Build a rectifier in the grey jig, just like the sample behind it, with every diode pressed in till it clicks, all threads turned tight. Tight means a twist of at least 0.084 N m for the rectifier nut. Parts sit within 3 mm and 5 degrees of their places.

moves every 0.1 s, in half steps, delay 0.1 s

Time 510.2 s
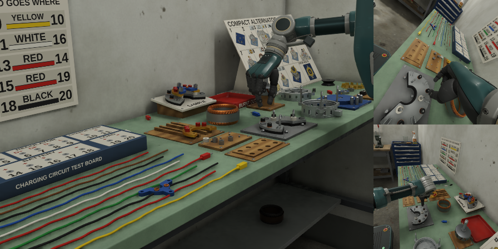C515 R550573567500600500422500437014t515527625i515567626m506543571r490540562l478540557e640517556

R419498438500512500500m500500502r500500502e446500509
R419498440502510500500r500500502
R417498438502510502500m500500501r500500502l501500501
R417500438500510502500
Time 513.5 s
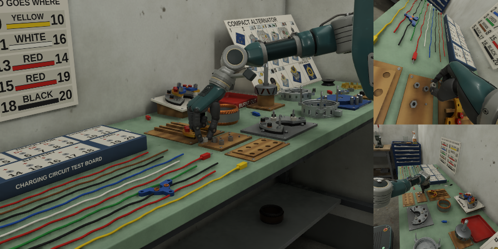C515 R510589539500600500412500452003t515535624i516562626m506543571r490540563l479539556e610526555

Rm500500497r500500497l500500498
Rm500500497r500500497l500500498
hold
R504498496m500500497r500501497l500501498
R504484496
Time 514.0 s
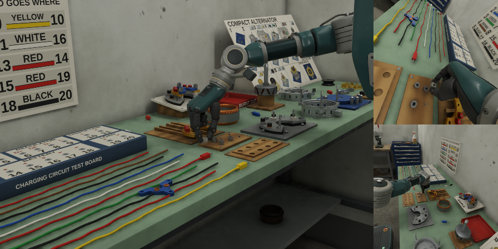C515 R510589539500600500412500452003t515535624i516562627m506544567r490540559l479540554e610526555

R504464498m500500497l500501498
R512438501m500501498r499501499
R524428507500504500500t500507498i501490497m500501498r499501499l500501499e531462510
R551440517500522500500t500505499i500493498m500501500r499502500
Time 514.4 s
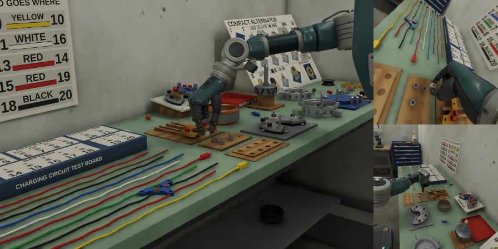C515 R511582540500600500412500452003t515534624i516560626m506544564r490541557l479541552e612523556

R574462528500540500500t500506498m500500501r500501501l500500501
R590482533500546500500t501506498m500500502r500500502l501499502
R596494533500546500500t501508498i501492498
R596500533500544500500t501509497i502491497
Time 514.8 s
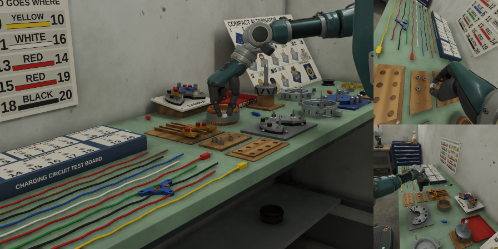C515 R528573546499600500402500478005t515533624i515560626m507545565r490542558l479541553e636515557

R596500533500544498500t501510497i502490497m500500499r500500499l500501499
R596498535500544498500t501511497i502489496r500501498
R596498535500544500500t501512497i502488496m500500498
R590500531500540500500t501511497i501489497r500501498l500500499
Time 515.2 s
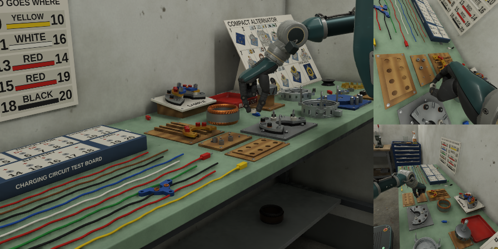C515 R546573553500600500400500506004t515533624i516560626m507545564r490542558l478541552e652513553

R578500528500536498500t501507498i501493498r500500499
R551508517500524498500t500506498i500494498m500500501r500499501l500500501
R526516509500514500500i501493498m500500502
R510514501m500499503r500499502l501499502
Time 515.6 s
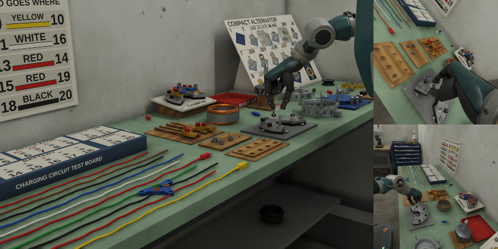C515 R563574560500600500405500532005t515533624i516560626m507545564r490542557l478541552e667510546

hold
hold
hold
R498504498
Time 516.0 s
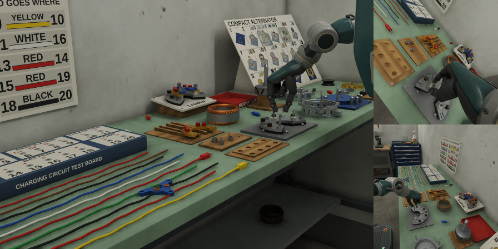C515 R564575560500600500406500534004t515533624i516560626m507544566r490542559l479540553e667510546

R498510498
R498514498
R498512496
hold
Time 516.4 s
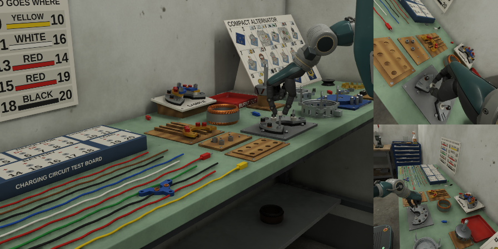C515 R563578560500600500406500534004t515533624i516560626m507544566r490542559l479540553e667510546

hold
R500500498
hold
hold
